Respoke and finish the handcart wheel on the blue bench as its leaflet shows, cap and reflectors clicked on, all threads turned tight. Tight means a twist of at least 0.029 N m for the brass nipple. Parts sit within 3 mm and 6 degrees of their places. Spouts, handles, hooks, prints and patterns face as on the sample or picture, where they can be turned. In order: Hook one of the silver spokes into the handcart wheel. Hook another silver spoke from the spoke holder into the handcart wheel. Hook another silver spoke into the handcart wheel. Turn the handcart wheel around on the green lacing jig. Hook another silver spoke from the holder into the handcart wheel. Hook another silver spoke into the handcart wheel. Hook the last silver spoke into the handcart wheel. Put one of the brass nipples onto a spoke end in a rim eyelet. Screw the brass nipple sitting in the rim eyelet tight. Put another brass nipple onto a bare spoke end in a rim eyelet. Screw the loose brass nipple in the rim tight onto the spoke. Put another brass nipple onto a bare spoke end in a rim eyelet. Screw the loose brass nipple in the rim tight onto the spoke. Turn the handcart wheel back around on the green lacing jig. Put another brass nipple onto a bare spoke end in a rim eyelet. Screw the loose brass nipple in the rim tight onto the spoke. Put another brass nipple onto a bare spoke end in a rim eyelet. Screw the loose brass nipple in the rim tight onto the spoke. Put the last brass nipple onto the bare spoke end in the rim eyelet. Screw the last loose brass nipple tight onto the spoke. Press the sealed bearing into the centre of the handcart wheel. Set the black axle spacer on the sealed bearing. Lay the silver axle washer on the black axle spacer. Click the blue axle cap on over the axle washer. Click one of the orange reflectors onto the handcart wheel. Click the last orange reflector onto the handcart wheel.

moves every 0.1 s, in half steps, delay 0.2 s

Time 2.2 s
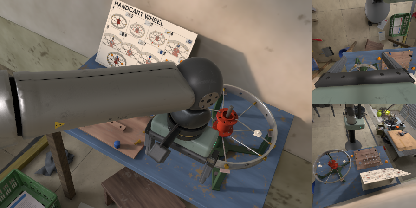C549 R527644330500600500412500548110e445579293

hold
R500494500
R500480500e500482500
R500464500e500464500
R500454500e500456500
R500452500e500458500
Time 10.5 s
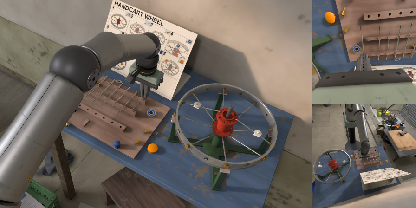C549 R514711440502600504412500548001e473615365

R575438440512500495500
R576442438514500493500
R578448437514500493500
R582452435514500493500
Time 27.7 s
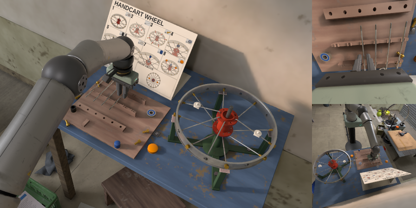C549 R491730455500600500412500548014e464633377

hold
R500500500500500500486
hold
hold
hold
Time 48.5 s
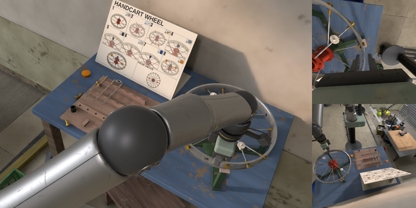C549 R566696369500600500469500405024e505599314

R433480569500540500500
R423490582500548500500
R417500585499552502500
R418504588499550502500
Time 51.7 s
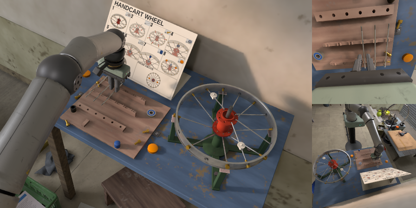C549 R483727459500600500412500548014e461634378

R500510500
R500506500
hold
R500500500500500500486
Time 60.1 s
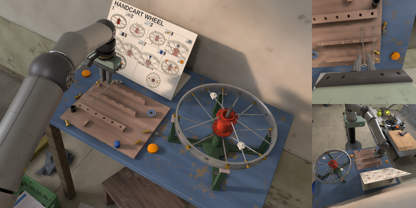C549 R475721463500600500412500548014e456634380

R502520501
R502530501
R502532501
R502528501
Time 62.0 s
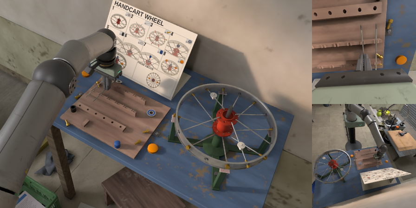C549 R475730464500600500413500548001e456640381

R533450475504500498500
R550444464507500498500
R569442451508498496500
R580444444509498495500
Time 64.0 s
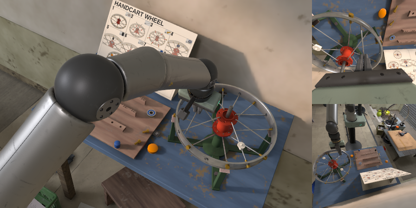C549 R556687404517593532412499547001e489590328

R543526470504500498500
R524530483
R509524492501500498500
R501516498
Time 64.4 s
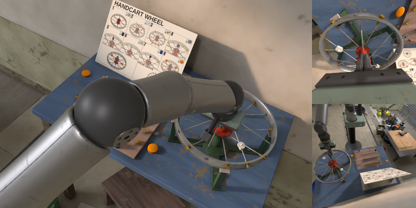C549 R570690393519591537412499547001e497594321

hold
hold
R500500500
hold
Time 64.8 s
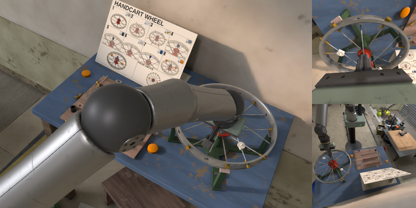C549 R571694392520591537412500547001e499595320

hold
R498502496499500502500
R496504492
R495504491497500500500
R496504492496500502500
R497506495495500503500
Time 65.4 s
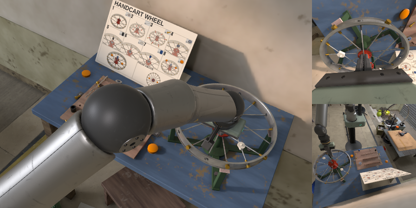C549 R570694391519591537412500547001e499595320

R498508496492500504500
R498510499489500504500
R498510499489500504500
R501510498491500505500
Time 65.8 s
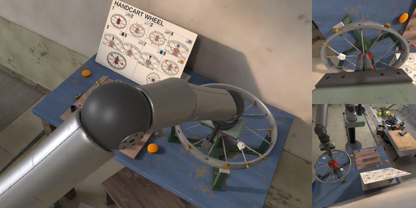C549 R570695390517593532412500547001e499595321

R500510500491500505500
hold
R500502500497500500500
hold
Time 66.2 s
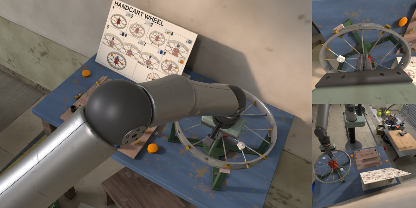C549 R570698390513596525412500547001e499598325

hold
R500500500500500500513
hold
hold
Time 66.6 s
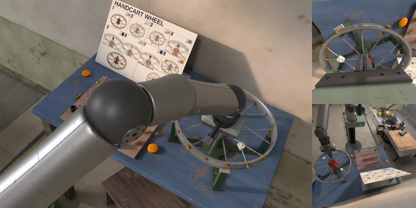C549 R570698390513596524412500547002e499599326

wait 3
R498494499
R496488499
R486478501
R472472508499500502500
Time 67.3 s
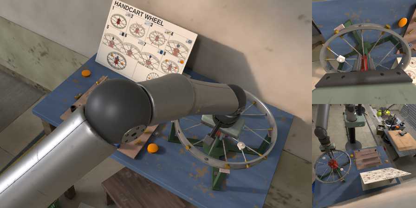C549 R569697390513596524412500547014e499598326

R453472523497500503500
R434480539495500503500
R416490555493500502500
R406502565492500504500
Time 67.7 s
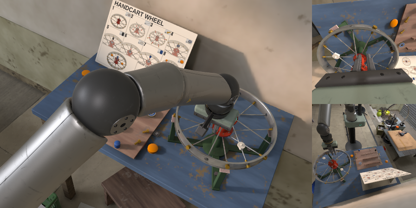C549 R562691393512597523412500547014e495594326

R405510569493500505500
R403516571493500505500
R402520572492500504500
R404520574493500502500
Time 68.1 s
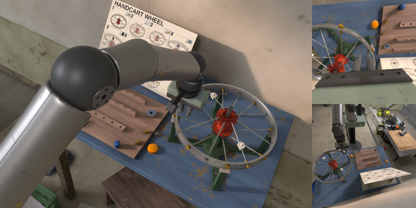C549 R541692408509598518412500547014e485592336

R405522572495500503500
R405524572493500505500
R406526573492500504500
R406528573493500502500
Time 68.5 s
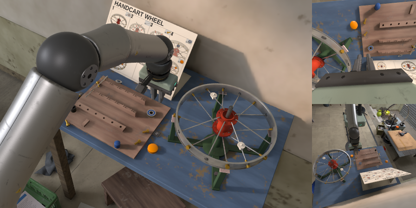C549 R520697425507599513412500547014e476595347

R408530572495500503500
R408530572495500503500
R408532572495500503500
R408536572495500503500
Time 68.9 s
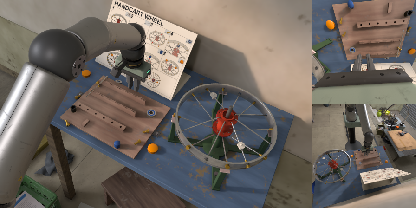C549 R499703441504600507412500547014e468603360

R409540570495502503500
R413544568495502503500
R426544558495500503500
R441544547
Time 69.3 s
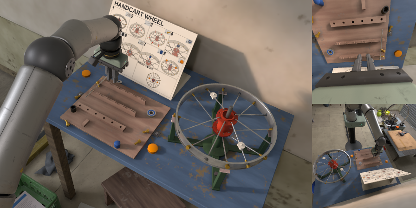C549 R479711457502600503412500548014e459617373

R458534533499500502500
R474522520
R490512510
hold
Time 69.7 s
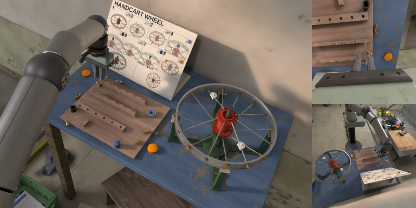C549 R467720467500600500412500548014e453635381

hold
hold
R502508501
R502518501
R500530503
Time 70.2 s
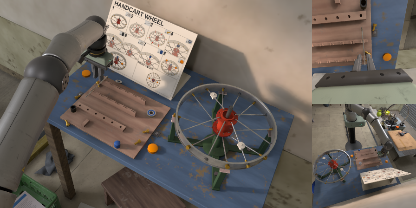C549 R467721467500600500412500548014e452638381

R500532503
R502528501
R502520501
R500514500
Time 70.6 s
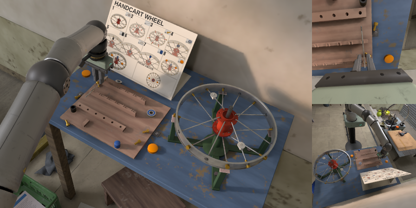C549 R467726468500600500412500548014e452643382

R500512500
hold
hold
R500498500500500500486
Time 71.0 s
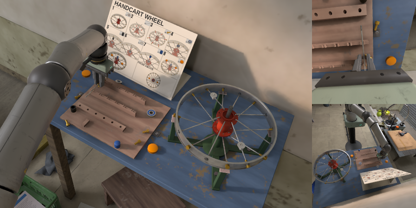C549 R467730468500600500412500548014e452645383

hold
hold
hold
hold
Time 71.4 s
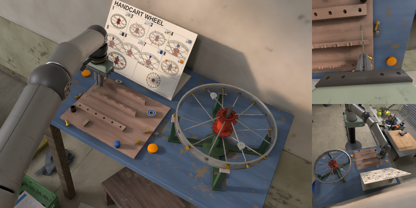C549 R467730468500600500412500548001e452646383

hold
R500494500
R501486498
R508472496500504500500
R519460490498508499500
R536446481498518496500
R555440470496526492500
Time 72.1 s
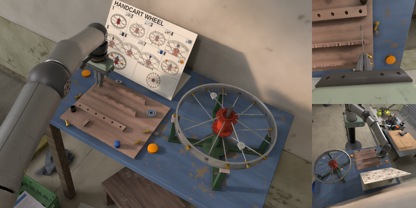C549 R468727468500600500413500549001e452643382

R574438460496536489500
R589442454496542489500
R596446449497546487500
R599452449499546486500
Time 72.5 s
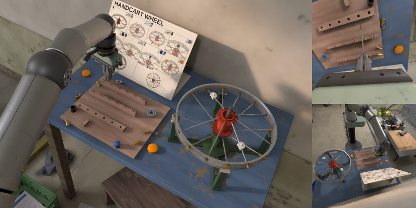C549 R479714461505600497424506565001e455630379

R599454449500546484500
R600456447500546484500
R601458446501546486500
R603462447503546484500
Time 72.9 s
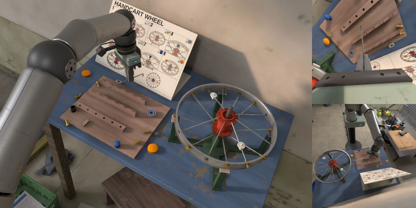C549 R501703450514599493453513587001e460619373

R603462447504546483500
R601464446504546483500
R604466446505546481500
R606470447505544481500
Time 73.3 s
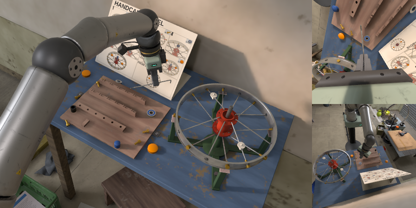C549 R523694437522597489488514598001e465615369

R603476447508544481500
R600486447508542481500
R588500453508536484500
R572514463506528487500
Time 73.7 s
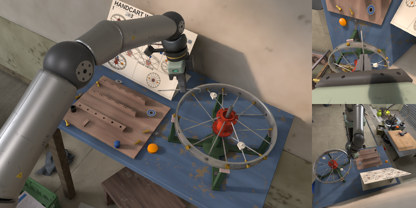C549 R546688425531594484525509597001e472615366

R549524475504518493500
R527530486501508496500
R514524493
R503516500501500498500
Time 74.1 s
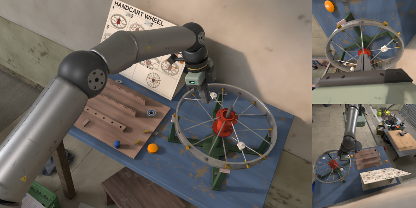C549 R562690416536591480546501589001e478619365

R499508502
hold
hold
R497502500
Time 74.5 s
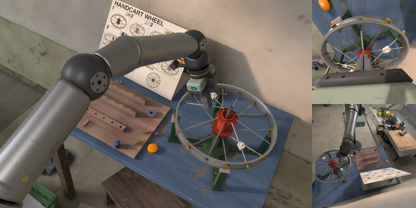C549 R564694415537591481547500588001e479621365

R494502501
R492504504502502501500
R492506504502502504500
R493508502502500504500
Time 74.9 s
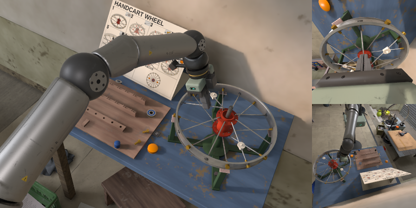C549 R563694416537591481547500588001e478620366

R496508502503500505500
R496508502504500508500
R499510502504500511500
R499510502505500509500
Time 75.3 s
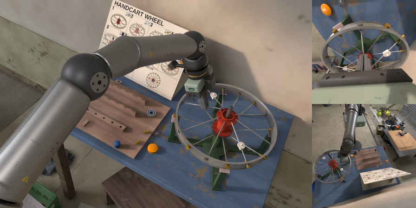C549 R562696416533593483547500588001e479620365

R500510500507500511500
R500510500505498509500
hold
hold
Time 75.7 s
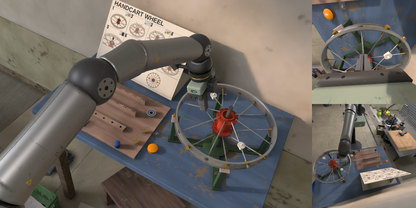C549 R562698416525596487547500588001e482622364

hold
R500500500500500500513
hold
hold
hold
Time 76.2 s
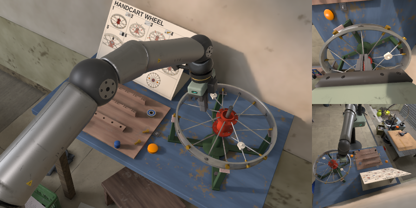C549 R561698416525596487547500588015e483622363

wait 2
R499494502
R495488503
R484480507499498502500
R470474514499496502517
R450476526500490503500
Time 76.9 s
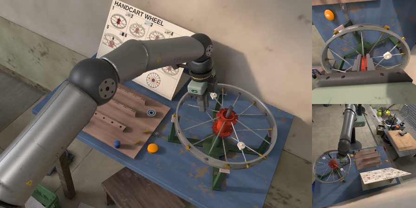C549 R561697417525596487547500588014e483621363

R430482538499484504500
R412496547499480507500
R400508553498476509500
R396518554498474509500
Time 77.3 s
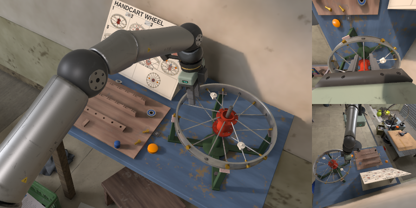C549 R550692422524596488540501592031e477616364

R398524556499474507500
R399530554501474508500e466500513
R399532554501474508500e470506514
R399534554501474506500
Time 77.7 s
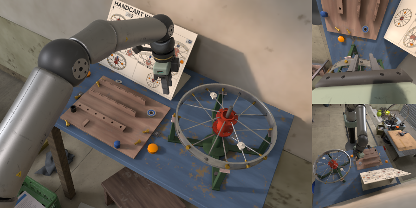C549 R528695435520598492521504598031e467614368

R399536554501474506500
R399538554502474507500
R402540554502474507500
R400542553502474507500
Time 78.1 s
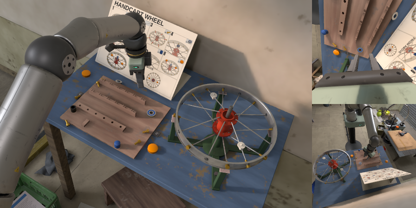C549 R505703447516599496501504600031e459616372

R403546552501476506500
R406550552502476504500
R410554550502476504500
R422552542502480504500
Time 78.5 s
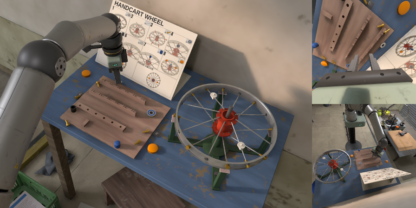C549 R484712459512599499481503598031e452625378

R438548535502486504500
R460538524503490503500
R476528514502494501500
R489512507
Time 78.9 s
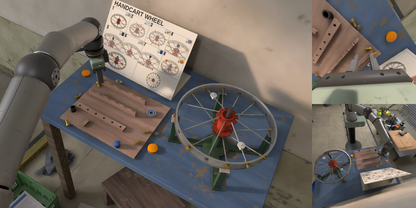C549 R467724469509600502467501594031e446639383

R497504503
hold
hold
R500512500
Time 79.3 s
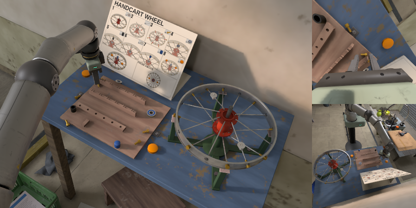C549 R463727471508600503464500593031e445644384

R502522501
R502530501502498501500
R503528500
R503522500
